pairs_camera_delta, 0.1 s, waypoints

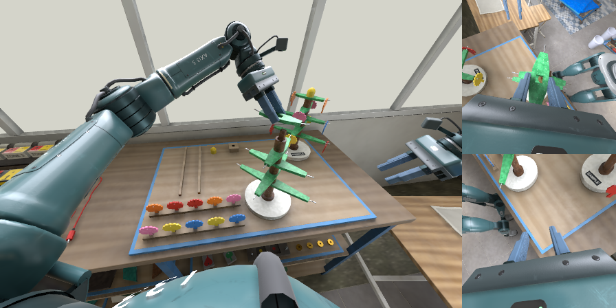R 460 56 452, -56 53 64, 27 -62 74, 42. L 124 -103 411, 54 83 16, -60 51 -62, 33. Base. Camera 526, 0 -77 -64

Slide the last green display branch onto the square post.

R: position x=-1 y=+0 z=+0 | L: position x=+2 y=+8 z=-9 rotation rx=+0.0 ry=-0.5 rz=-0.8 grip=-33 | base forward=+0 left=+1 turn_left=-0.1
